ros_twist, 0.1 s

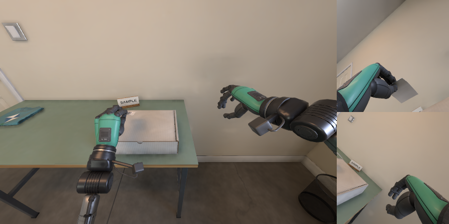R 544 -193 218, 58 19 -79, 75 27 61, 19, tips 13 22 124, 21 57 126, 4 56 126, -12 111 120, -27 69 109. L 551 164 189, 98 -1 -21, -21 0 -98, 0, tips 15 -42 124, 21 -53 125, 4 -54 125, -12 -48 121, -28 -50 110. Base. Head 0 22. Camera 186 -2 443, 83 0 -56, 0 -100 0

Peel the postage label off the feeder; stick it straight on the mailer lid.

right_twist: {linear: {x: 0.000, y: 0.000, z: 0.000}, angular: {x: 0.00, y: 0.00, z: 0.00}}
right_gripper: {position: 0.019}
right_thumb: {thumb_x: 0.000, thumb_y: 0.000, thumb_z: 0.000}
right_index: {index_x: 0.000, index_y: 0.000, index_z: 0.000}
right_middle: {middle_x: 0.000, middle_y: 0.000, middle_z: 0.000}
right_ring: {ring_x: 0.000, ring_y: 0.000, ring_z: 0.000}
right_little: {little_x: 0.000, little_y: 0.000, little_z: 0.000}
left_twist: {linear: {x: 0.000, y: 0.000, z: 0.000}, angular: {x: 0.00, y: 0.00, z: 0.00}}
left_gripper: {position: 0.000}
left_thumb: {thumb_x: 0.000, thumb_y: 0.000, thumb_z: 0.000}
left_index: {index_x: 0.000, index_y: 0.000, index_z: 0.000}
left_middle: {middle_x: 0.000, middle_y: 0.000, middle_z: 0.000}
left_ring: {ring_x: 0.000, ring_y: 0.000, ring_z: 0.000}
left_little: {little_x: 0.000, little_y: 0.000, little_z: 0.000}
cmd_vel: {linear: {x: 0.004, y: -0.110}, angular: {z: -0.01}}
head: {pan: 0.00, tilt: 0.00}
